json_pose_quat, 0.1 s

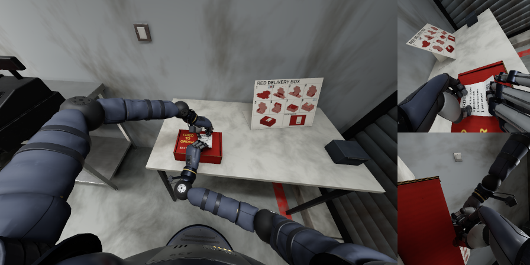R 510 15 104, 76 -54 -37, 59 31 75, 0, tips 16 41 123, 22 53 125, 4 51 123, -13 48 122, -27 51 110. L 588 5 94, 0 -1 -100, -39 92 -1, 27, tips 15 -25 124, 21 -67 125, 4 -68 125, -13 -69 122, -28 -71 109. Base. Camera 128 5 645, 66 4 -75, 6 -100 0
{"right": {"position": [0.510, 0.015, 0.104], "rotation": [0.556, 0.581, 0.588, 0.087], "gripper": 0.000, "thumb": [0.016, 0.041, 0.123], "index": [0.022, 0.053, 0.125], "middle": [0.004, 0.051, 0.123], "ring": [-0.013, 0.048, 0.122], "little": [-0.027, 0.051, 0.110]}, "left": {"position": [0.588, 0.005, 0.094], "rotation": [0.000, 0.200, -0.980, 0.003], "gripper": 0.027, "thumb": [0.015, -0.025, 0.124], "index": [0.021, -0.067, 0.125], "middle": [0.004, -0.068, 0.125], "ring": [-0.013, -0.069, 0.122], "little": [-0.028, -0.071, 0.109]}, "base": [0.000, 0.000, 0.000]}

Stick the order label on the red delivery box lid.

{"right": {"rotation": [0.557, 0.580, 0.588, 0.088], "thumb": [0.016, 0.048, 0.121], "index": [0.021, 0.047, 0.123], "middle": [0.004, 0.048, 0.122], "ring": [-0.013, 0.049, 0.122], "little": [-0.027, 0.052, 0.110]}, "left": {"position": [0.587, 0.007, 0.091], "rotation": [0.001, 0.199, -0.980, 0.000], "gripper": 0.028, "index": [0.021, -0.069, 0.125]}}
